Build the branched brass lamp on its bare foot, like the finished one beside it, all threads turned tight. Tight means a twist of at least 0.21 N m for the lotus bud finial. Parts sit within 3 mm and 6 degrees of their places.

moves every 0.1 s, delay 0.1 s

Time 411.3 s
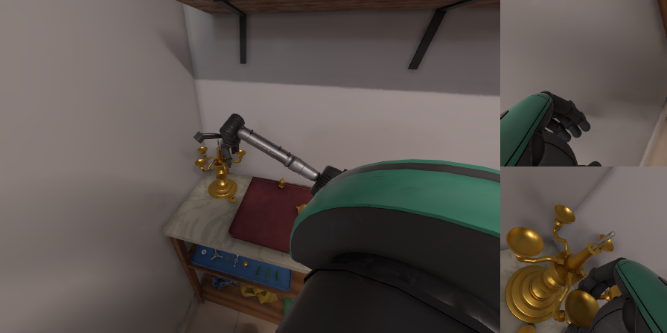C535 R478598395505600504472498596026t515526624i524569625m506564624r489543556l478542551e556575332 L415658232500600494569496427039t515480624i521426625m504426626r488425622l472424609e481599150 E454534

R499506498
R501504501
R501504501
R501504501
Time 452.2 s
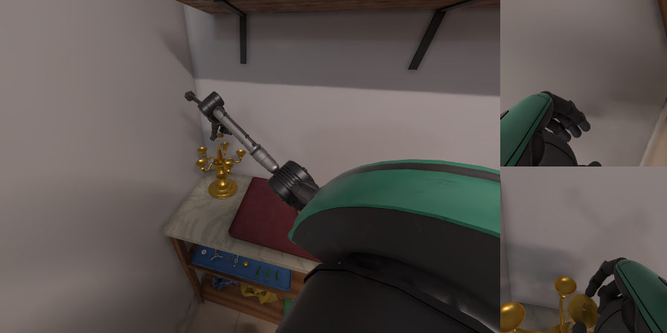C535 R466580416473594522548493588021t517523606i517572608m507545563r490543556l478542551e527574334 L415658232500600494569496427039t515480624i521426625m504426626r488425622l472424609e481599150 E454534

R500505500
R501506500
R500506500
R500507499
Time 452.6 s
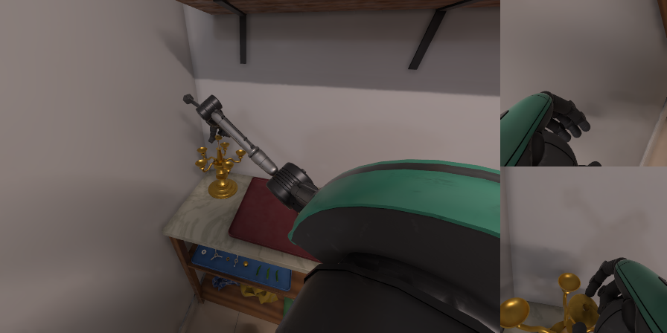C535 R465582416473594522548493588021t517523606i517572608m507545563r490543556l478542551e527575334 L415658232500600494569496427039t515480624i521426625m504426626r488425622l472424609e481599150 E454534

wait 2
R499499500
hold
R499501500
R499510500
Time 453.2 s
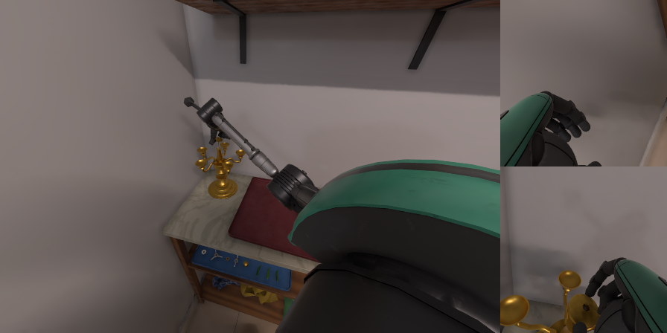C535 R465584416473594522548493588021t517523606i517572608m507545563r490543556l478542551e527576333 L415658232500600494569496427039t515480624i521426625m504426626r488425622l472424609e481599150 E454534

R500519499t501513497i503483491
R500520499
R499516500
R499512499
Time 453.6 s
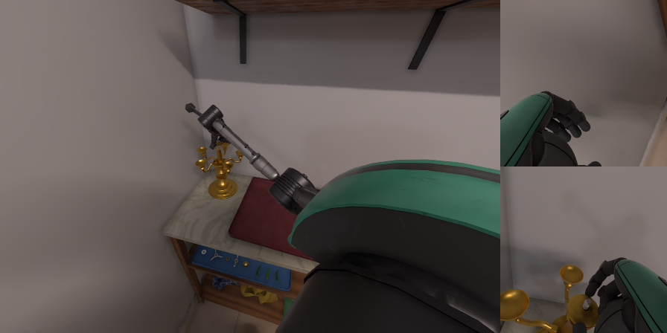C535 R465590416473594522548493588021t517523606i517572608m507545563r490543556l478542551e528578332 L415658232500600494569496427039t515480624i521426625m504426626r488425622l472424609e481599150 E454534

R499509499
R499505499
hold
hold
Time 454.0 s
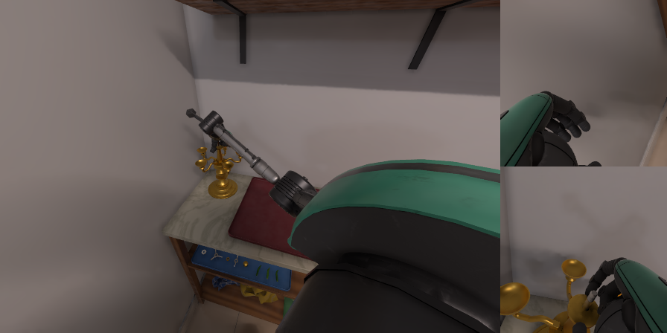C535 R465594416473594522548493588021t517523606i518572608m507545563r490543556l478542551e528580331 L415658232500600494569496427039t515480624i521426625m504426626r488425622l472424609e481599150 E454534

Rt501510498i502487494
Rt500503499i500495498
Rt500499500i500501500
Rt500498500i500501500
Rt500498500i500502500
Rt500497500i500502500
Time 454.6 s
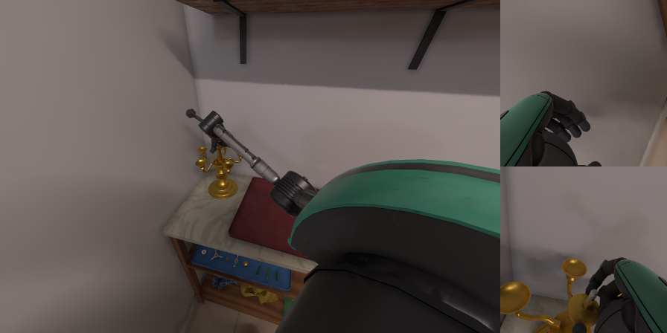C535 R465594416473594522548493588023t517521606i517574608m507545563r490543556l478542551e528580331 L415658232500600494569496427039t515480624i521426625m504426626r488425622l472424609e481599150 E454534

Rt499496501i499505500m500500502r500499501l500499501
Rt499496501m500499506r500498504l501497503
Ri499502500m500498507r500499503l500499504
Rm500499507r500499507l501498504
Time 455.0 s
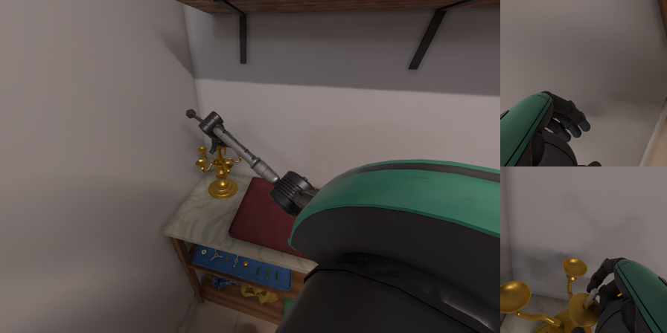C535 R465594416473594522548493588029t516517607i517578608m507544565r490541558l478541552e529580331 L415658232500600494569496427039t515480624i521426625m504426626r488425622l472424609e481599150 E454534

R501498500m500500505l501499505
R506491497m500501504
R511484493r500500502l500500503e513498503
R518481485
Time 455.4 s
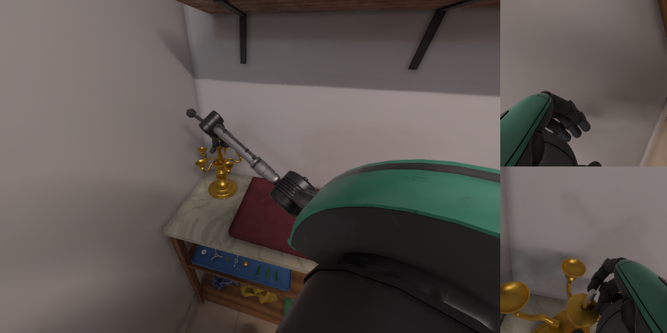C535 R466593415473594522548493588030t516516607i516578608m507543573r490540564l479539558e529580331 L415658232500600494569496427039t515480624i521426625m504426626r488425622l472424609e481599150 E454534

R523483478r500500501
R525484476
R524485477
R520488481
